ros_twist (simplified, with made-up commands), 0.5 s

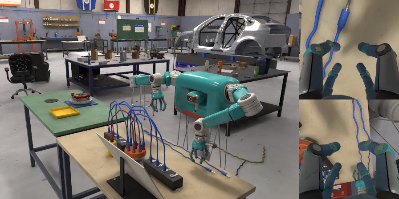R 341 -110 255, 0 20 -98, -48 86 18, 47, tips 0 -30 123, 31 0 123, 0 31 123, -31 0 123. L 358 286 63, -2 1 -100, 39 92 0, 47, tips 0 30 123, 30 0 123, 0 -31 123, -30 0 123. Base. Camera 1401 1172 803, -58 -76 -28, -80 60 2

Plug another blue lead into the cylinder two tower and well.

right_twist: {linear: {x: -0.084, y: -0.069, z: -0.196}, angular: {x: -0.78, y: -0.04, z: 0.28}}
right_gripper: {position: 0.047}
right_thumb: {thumb_x: 0.000, thumb_y: 0.000, thumb_z: 0.000}
right_index: {index_x: 0.000, index_y: 0.000, index_z: 0.000}
right_middle: {middle_x: 0.000, middle_y: 0.000, middle_z: 0.000}
right_ring: {ring_x: 0.000, ring_y: 0.000, ring_z: 0.000}
left_twist: {linear: {x: -0.079, y: 0.141, z: 0.042}, angular: {x: 0.60, y: 0.11, z: -0.39}}
left_gripper: {position: 0.047}
left_thumb: {thumb_x: 0.000, thumb_y: 0.000, thumb_z: 0.000}
left_index: {index_x: 0.000, index_y: 0.000, index_z: 0.000}
left_middle: {middle_x: 0.000, middle_y: 0.000, middle_z: 0.000}
left_ring: {ring_x: 0.000, ring_y: 0.000, ring_z: 0.000}
cmd_vel: {linear: {x: 0.000, y: 0.000}, angular: {z: 0.000}}
